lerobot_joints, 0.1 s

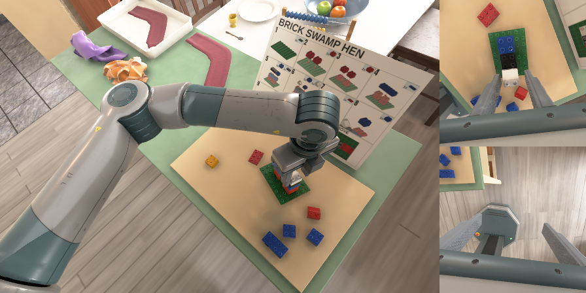R joints 113 37 -85 123 -64 96 -92, 450 -141 1127, 0 0 -100, 0 -100 0, 128. L joints 87 39 -86 89 -93 93 -50, 668 252 930, 0 0 -100, 99 -17 0, 50. Torso joints 680. Camera 444 119 1532, 17 47 -86, 82 -56 -15
{"right_j1.pos": 113.0, "right_j2.pos": 37.3, "right_j3.pos": -84.6, "right_j4.pos": 122.6, "right_j5.pos": -64.2, "right_j6.pos": 96.0, "right_j7.pos": -92.4, "right_grip.pos": 100, "left_j1.pos": 86.9, "left_j2.pos": 39.5, "left_j3.pos": -85.5, "left_j4.pos": 89.4, "left_j5.pos": -92.7, "left_j6.pos": 92.5, "left_j7.pos": -50.0, "left_grip.pos": 39, "t1.pos": 679.6}

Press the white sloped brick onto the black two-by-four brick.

{"right_j1.pos": 113.0, "right_j2.pos": 37.3, "right_j3.pos": -84.6, "right_j4.pos": 122.6, "right_j5.pos": -64.2, "right_j6.pos": 96.0, "right_j7.pos": -92.4, "right_grip.pos": 100, "left_j1.pos": 86.8, "left_j2.pos": 39.5, "left_j3.pos": -85.5, "left_j4.pos": 89.4, "left_j5.pos": -92.7, "left_j6.pos": 92.4, "left_j7.pos": -50.1, "left_grip.pos": 39, "t1.pos": 679.6}
